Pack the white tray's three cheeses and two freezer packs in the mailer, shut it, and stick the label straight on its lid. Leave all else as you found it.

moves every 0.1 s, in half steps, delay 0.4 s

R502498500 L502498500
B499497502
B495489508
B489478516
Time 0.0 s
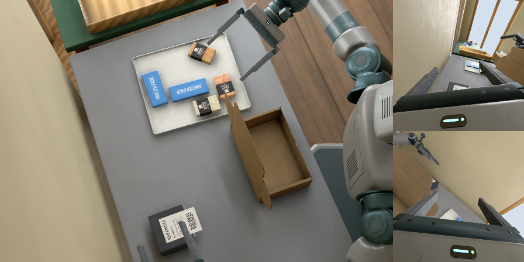C570 R505880443426529440433463564128e572918544 L460904324461514591584465541128e559931239

B484467524
B480458531
B477450538
B475444542
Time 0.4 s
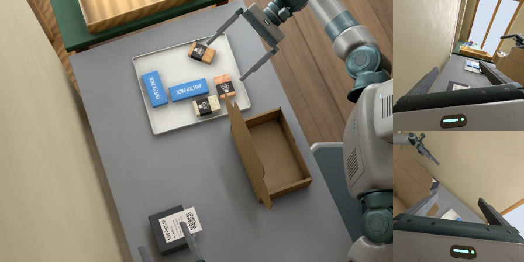C570 R505880444428529437431463562128e571918547 L464905324459514590583464544128e564931242

B473439545
B472437546
B473437547
B474440545
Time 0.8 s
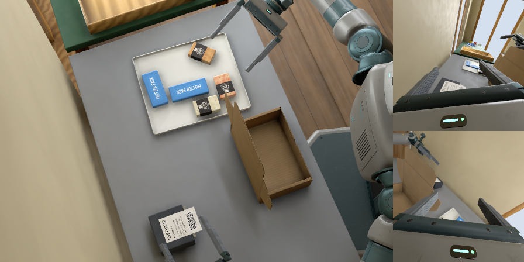C570 R509880451434529431426463555128e563918560 L480904327450514586578464551128e589931256

B475445542
B478451536
B481459530
B486469523
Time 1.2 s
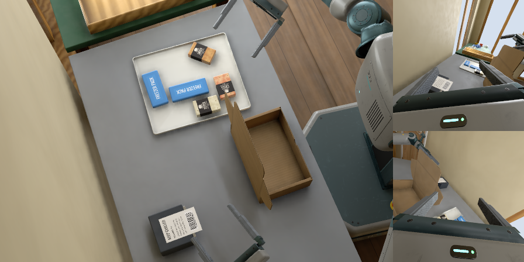C570 R512880462445529422418463544128e551918575 L502904335438515577570465563128e617931278

B490480516
hold
hold
hold
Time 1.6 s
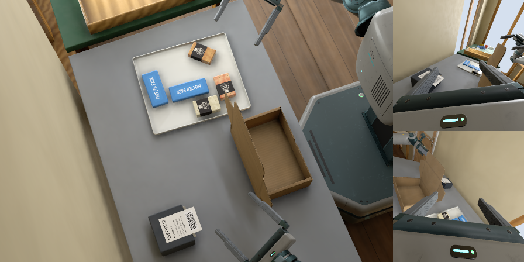C570 R514880468451529418415463538128e542918585 L512904341432515572565465568128e635931295

hold
hold
hold
hold
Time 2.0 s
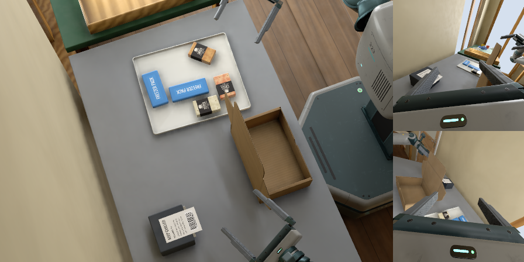C570 R514880467452529417415463536128e541918586 L514905340431514571564464568128e637931297

hold
hold
R502500500
R503504497499500496500
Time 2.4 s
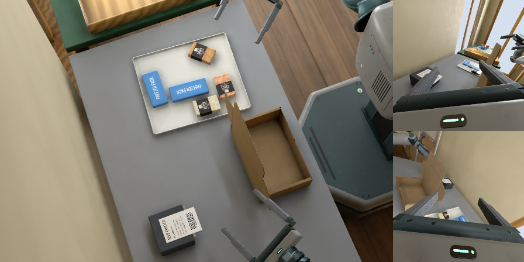C570 R514880468452529417415463537128e541918586 L514904341432515571564464568128e637931297

R504510491500500492500
R504516484500500484500e485494486
R505522479501502480500e480490483
R507530473503502472500e474488481
R510540468504504468500e468484471
R513546464505504462500e465482468
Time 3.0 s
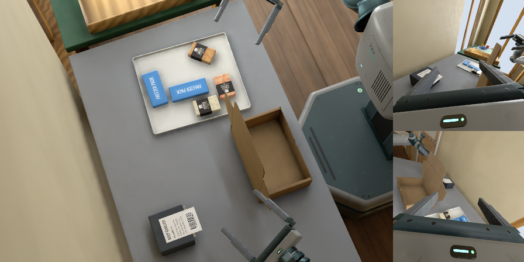C570 R514882466454532417413468537128e540918585 L514904341432515571564464568128e637931297

R516552463506506458500e464474462
R518556461509510457500e462470464
R518560461511512455500e461464459
R519564464516516454500e458456454
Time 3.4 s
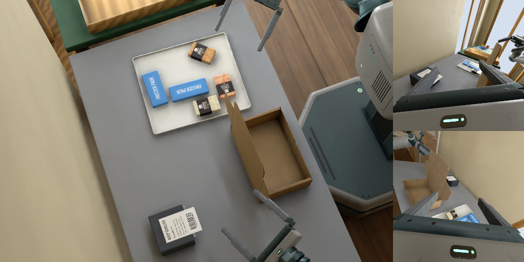C570 R515889461459541419409483538128e536915581 L514904341432515571564464568128e637931297

R520566468520520453500e454454451
R520568476521524456500e461444451
R519568482525528459500e461442451
R516568492526532461500e467436452 Le496500501
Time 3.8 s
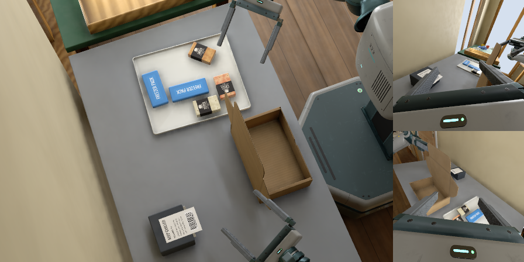C570 R518897455465554424410502543128e530910575 L514904341432515571564465568128e637931297

R513564499529534466500e469432453
R508560510530538470500e475426459
R504554517529538476500e482428458
R501548527530540481500e485428461
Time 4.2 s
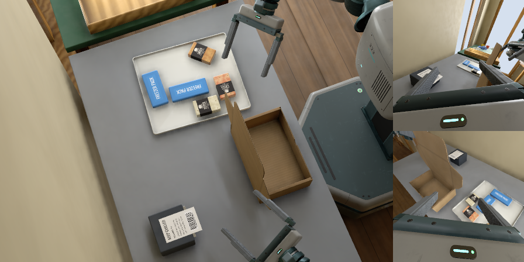C570 R521910451470573439421517559128e523900567 L514904341432515571564464568128e637931297

R498542532529542485500e488430464
R495534536526542488500e492434465
R493528537524540494500e494440467
R491522537522536495500e496448474
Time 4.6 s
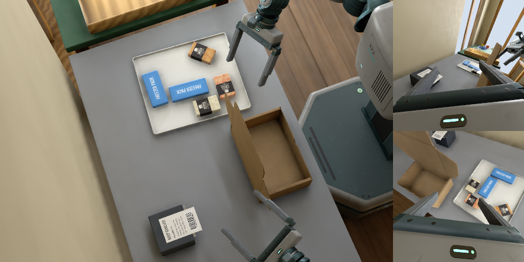C570 R521920454470586459439516577128e520889560 L514904341432514571564464568128e637931297

R491516535519530499500e501448480
R492512533515526500500e504458484
R493506527512522501500e501468488
R497504522508516500500e500480490
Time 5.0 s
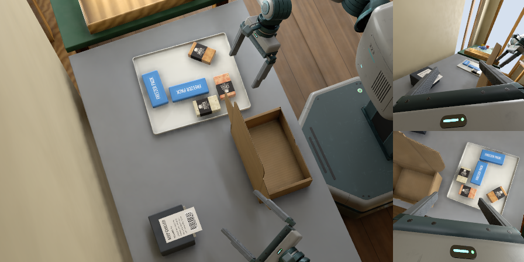C570 R520924459467591476456508589128e519878555 L514904341432514571564464568128e637931297

Re500490492
R500500508502504500500
hold
hold
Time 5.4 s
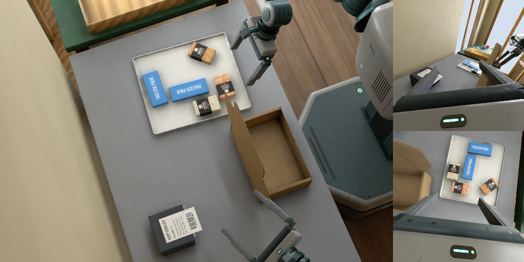C570 R518926463465593487468501595128e519872553 L514904341432514571564464568128e637931297

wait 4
R503498503
hold
hold
hold
R483524496500500500494
R464552489500500500486
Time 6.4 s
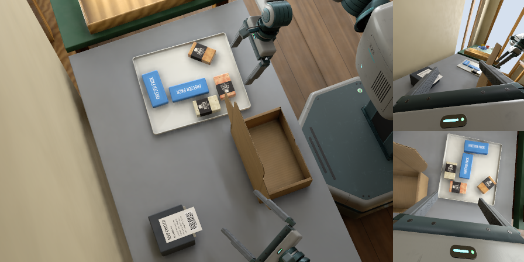C570 R518926464464593489470500595128e520871553 L514904341432514571564464568128e637931297

R445580482
R439594479500500500495e481562487
R443598482e483564485
R452598484e486560490
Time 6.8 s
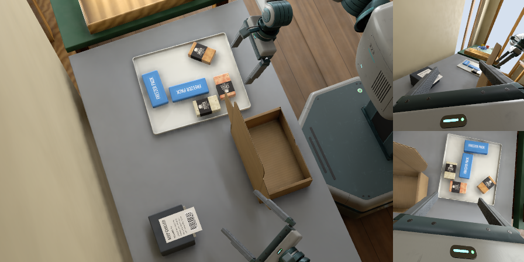C570 R516929463464593489470500595114e519874553 L514904341432514571564465568128e637931297

R469590492
R484576496
R496558499
R501540502
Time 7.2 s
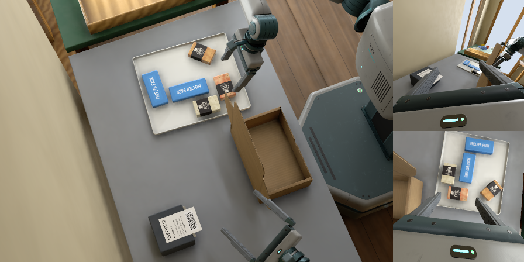C570 R507945460465593489470500595109e516884551 L514904341432515571564464568128e637931297

R501524502
hold
hold
R502498500500500500463
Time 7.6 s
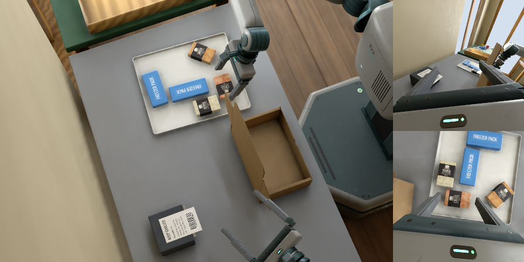C570 R505956459465593489470500595109e515890550 L514904341432514571564464568128e637931297

R502498500
hold
hold
hold
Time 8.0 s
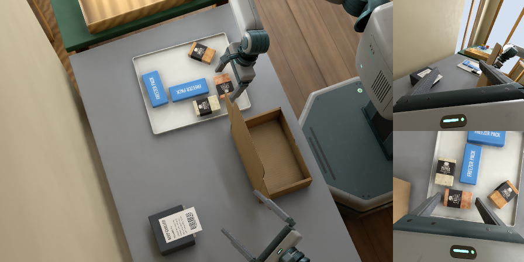C570 R505957459465593489470500595108e515891551 L514904341432514571564464568128e637931297

hold
R501478502
R501454502
R502416500e505448497
R503388497
R514378477
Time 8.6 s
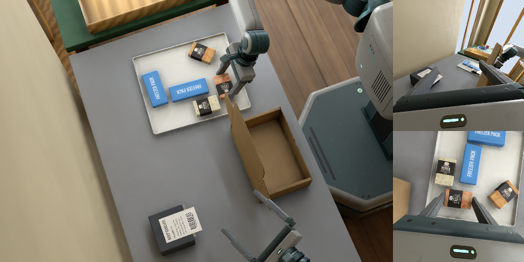C570 R505957459465593489470500595084e515891550 L514904341432514571564464568128e637931297

R527388451
R543424420500498500500
R553456396e473452378
R561482381500496502500
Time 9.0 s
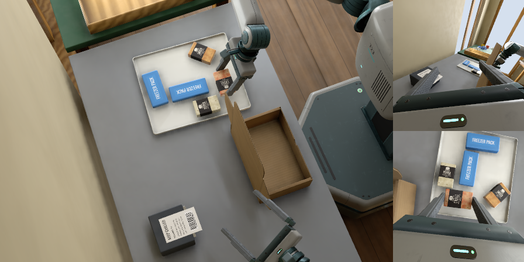C570 R505944459465593489470500595084e516882550 L514904341432514571564464568128e637931297

R562494375
R559498372
R555498372498498500500
R549500370498496500500e502488352
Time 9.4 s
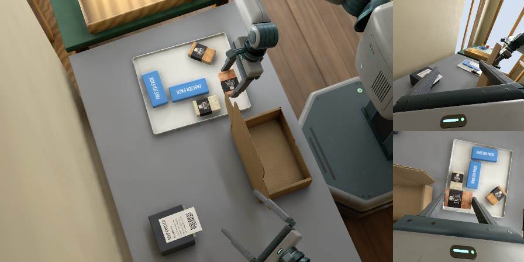C570 R512932444465593489469500595084e512873532 L514904341432514571564464568128e637931297

R547500370e509490356
R544500367e517490358
R544498367
R544500367498498500500
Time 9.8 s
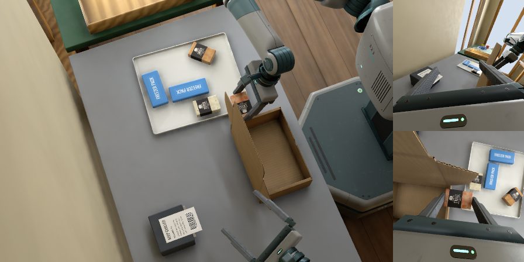C570 R521932422465593489468499595084e510870507 L514904340432514571564464568128e637931297

R541500370498496500500
R537500386
R530498406
R521498441
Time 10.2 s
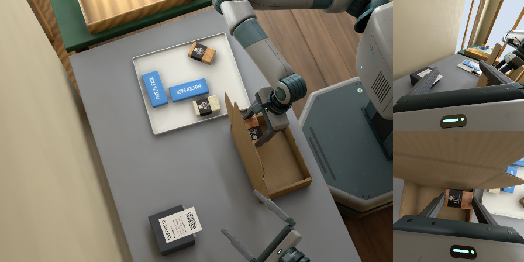C570 R528932400465593488467499594084e514869484 L514904340432514571564464568128e637931297

hold
R504498493
R500498502500500502500
hold
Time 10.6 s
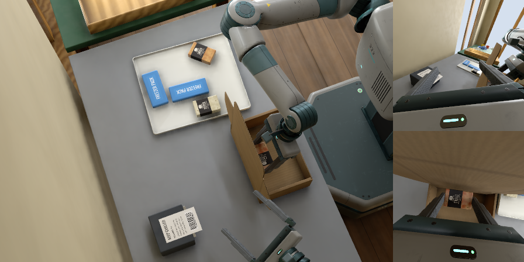C570 R534933383465593488466500594084e519869468 L514904340432514571564464568128e637931297

hold
R501526502
R501558502
R501590502
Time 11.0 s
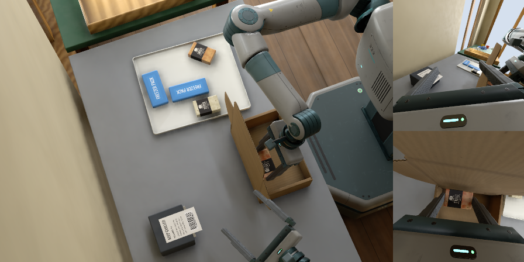C570 R534933382465593487465500594084e520869467 L514904341432514571564464568128e637931297

R501602502
R501596502
R501580502
R501558502
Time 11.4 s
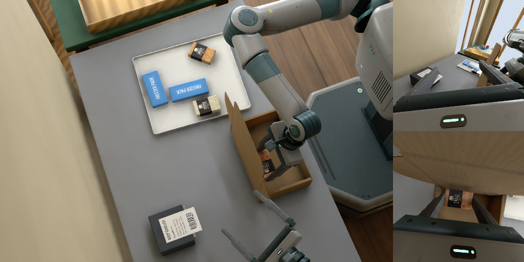C570 R534940382465593488465499594084e519874466 L514904340432514571564464568128e637931297

R501538502500500500510
R501522502
hold
R501502502
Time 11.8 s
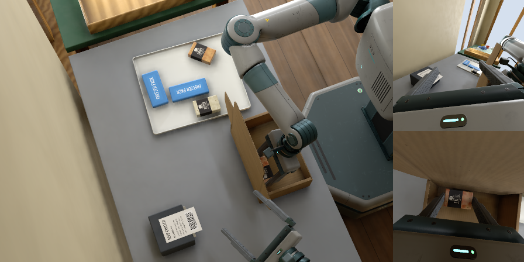C570 R534953382465593487465500594084e517883465 L514904340432514571564464568128e637931297

hold
hold
hold
R501466502
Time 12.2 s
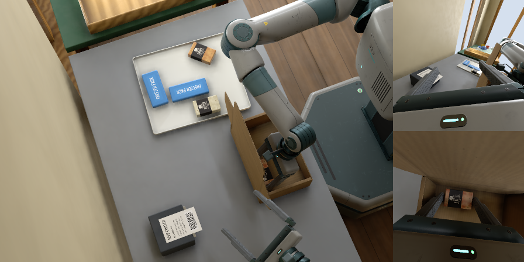C570 R534958382465593488466499594094e517885465 L514904340432514571564464568128e637931297

R501432502e505456505
R501392502e508432510
R500376508500498500503e508426516
R498392532500488500500e495440546
R493422562500474500504e481460578
R490456590500462500500
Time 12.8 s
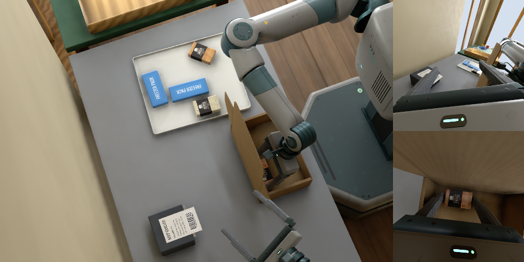C570 R534952382465593487465500594094e518879465 L514904340432514571564464568128e637931297

R487476608500456500503
R488490614500452500500
R489496617500452498503
R489496619500450498500
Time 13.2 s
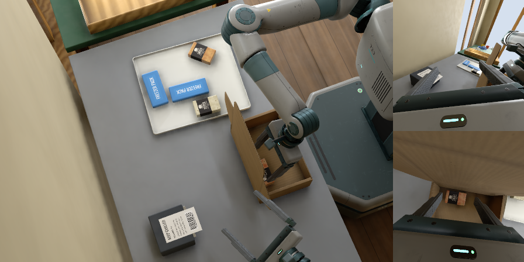C570 R533936388466593484458500591101e516871476 L514904340432514571564464568128e637931297

R489496619500450498504
R487496618500450500500e496528662
R483498615502452500503e506528658
R477500608502452500500e515528654
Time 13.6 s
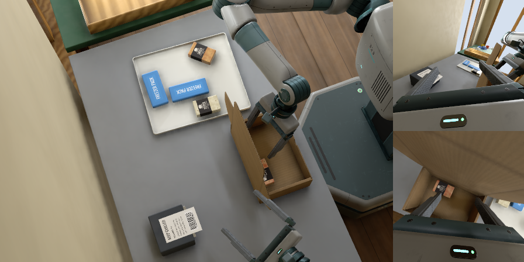C570 R531934408472593475433500574107e510873500 L514904340432514571564464568128e637931297

R469500597500452500500e522538642
R458502584500450500500e526542628
R447504573500450500500
R432506559500450500500
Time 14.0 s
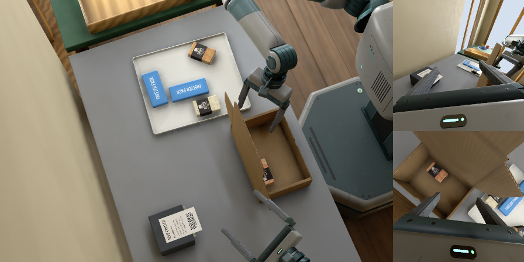C570 R528933424479593469417500555114e510878526 L514904341432514571564464568128e637931297

R420508548500452500500
R407512534500452500500
R397514524500450500500
R390516518500450500500
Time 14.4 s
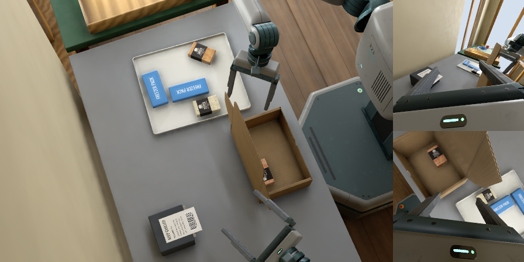C570 R521934438488593464405500530114e514884546 L514904341432514571564464568128e637931297

R391516514500452502500
R402514513500458502500
R421510509500464502500
R449506506
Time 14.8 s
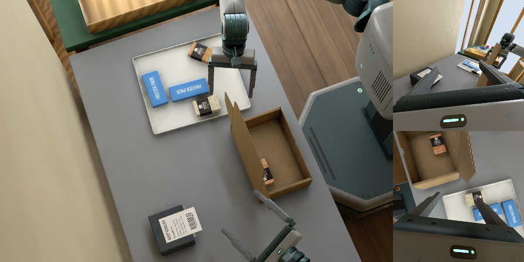C570 R504936443501593462400501499114e515891551 L514904341432515571564464568128e637931297

R474502504501488502500
hold
hold
R502498500500500502500
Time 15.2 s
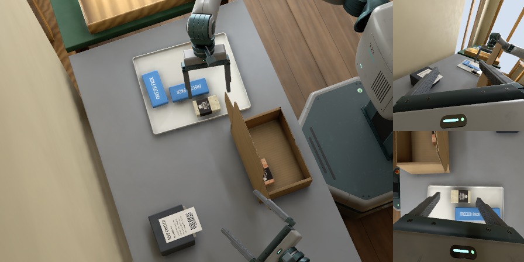C570 R489938445509592463403501477114e514894547 L514904341432515571564464568128e637931297

hold
R505510495500498500496e498498493
R511534482500494500500
R514556477500492500500
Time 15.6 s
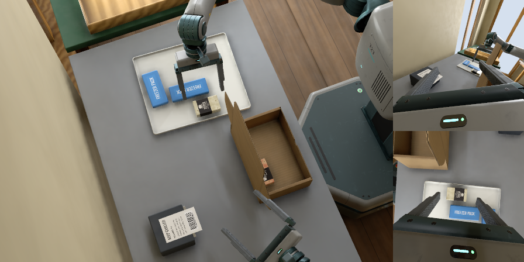C570 R488939445509593464403500476114e513894547 L514904341432514571564464568128e637931297

R514574477
R510572486
R505564495
R504550499
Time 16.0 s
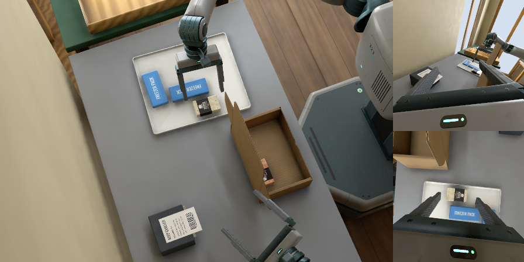C570 R489943443510593464404500473110e513895545 L514904341432514571564464568128e637931297

R502538500
R502524500
R501512502
R501504502500498500500
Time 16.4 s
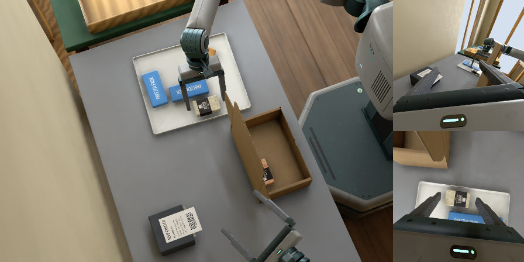C570 R490954441511593464404500472110e513900544 L514904341432514571564464568128e637931297

hold
R501498502500500500462
hold
hold
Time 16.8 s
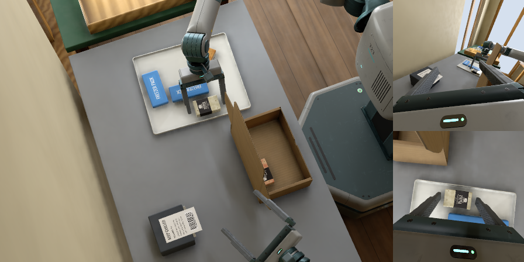C570 R490957441510593464404500472110e513902545 L514904341432514571564464568128e637931297

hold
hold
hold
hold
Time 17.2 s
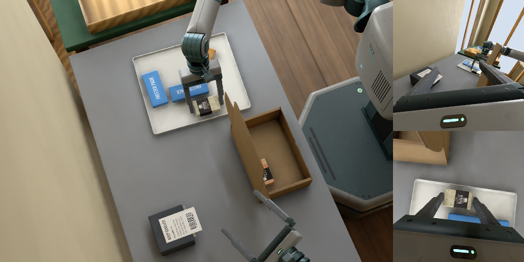C570 R490957441511593464404500472084e513902545 L514904341432514571564464568128e637931297

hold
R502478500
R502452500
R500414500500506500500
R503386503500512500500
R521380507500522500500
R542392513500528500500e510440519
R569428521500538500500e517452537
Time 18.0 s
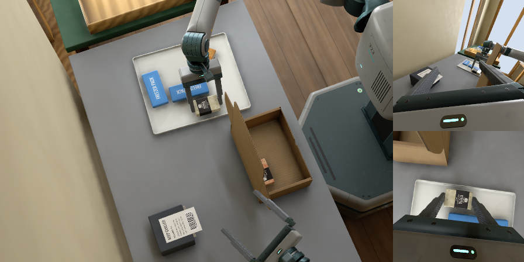C570 R490952441510593464404500473085e512900544 L514904341432514571564464568128e637931297

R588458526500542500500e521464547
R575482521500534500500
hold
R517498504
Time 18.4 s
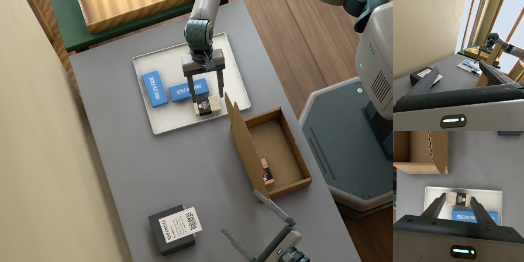C570 R495934442505593463401500487072e514890547 L514904341432514571564464568128e637931297

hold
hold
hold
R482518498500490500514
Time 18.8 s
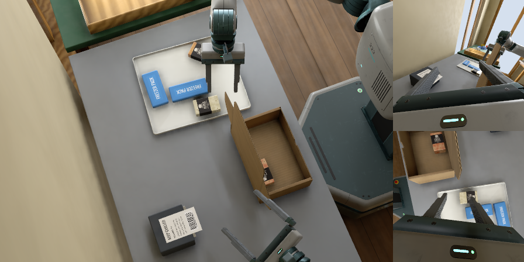C570 R505932445498593463400499502072e516887552 L514904341432514571564465568128e637931297

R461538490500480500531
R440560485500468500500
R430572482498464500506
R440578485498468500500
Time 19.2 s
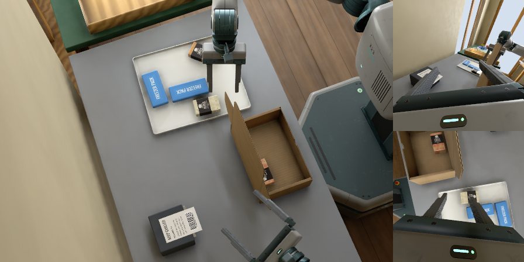C570 R504932445499593463400500501083e516888552 L514904341432514571564464568128e637931297

R455580489498476500500
R474574496
R490564500500494502500
R498550501
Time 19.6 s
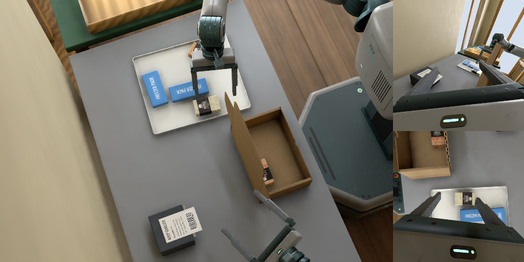C570 R495942442506593463401500485109e513895547 L514904341432515571564464568128e637931297

R500536502
R501520502
hold
hold
